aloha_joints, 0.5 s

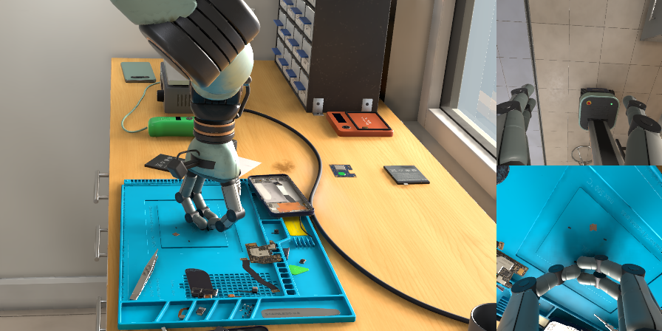R joints -17 47 82 49 -67 -48, 314 -529 4, 0 0 -100, 75 66 0, 0, tips 0 -7 129, 12 5 131, -12 4 130. L joints 25 0 82 0 -106 90, 544 237 141, 0 0 -100, 0 -100 0, 126, tips 0 75 145, 12 -74 147, -12 -74 147. Torso joints 796. Camera -802 -389 577, 91 -16 -38, -15 -99 6
[0.431, 0.001, 1.423, 0.000, -1.855, 1.572, 1.00, 0.000, 0.075, 0.145, 0.012, -0.074, 0.147, -0.012, -0.074, 0.147, -0.301, 0.825, 1.429, 0.861, -1.178, -0.830, 0.00, 0.000, -0.007, 0.129, 0.012, 0.005, 0.131, -0.012, 0.004, 0.130, 0.796]

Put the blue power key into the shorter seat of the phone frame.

[0.432, 0.001, 1.423, 0.000, -1.855, 1.572, 1.00, 0.000, 0.075, 0.145, 0.012, -0.074, 0.147, -0.012, -0.074, 0.147, -0.329, 0.868, 1.479, 0.892, -1.186, -0.793, 0.00, 0.000, -0.005, 0.128, 0.012, 0.003, 0.129, -0.012, 0.004, 0.129, 0.796]
